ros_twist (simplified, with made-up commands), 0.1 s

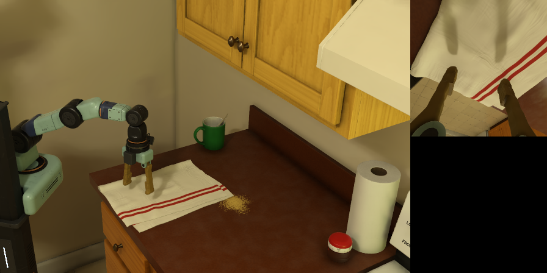R 13 -392 966, -10 -1 -100, -37 -93 5, 74. Camera -1363 -934 1962, 85 21 -49, 25 -97 2

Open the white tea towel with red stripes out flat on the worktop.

twist: {linear: {x: -0.004, y: -0.095, z: 0.008}, angular: {x: -0.65, y: -0.92, z: -0.63}}
gripper: {position: 0.034}
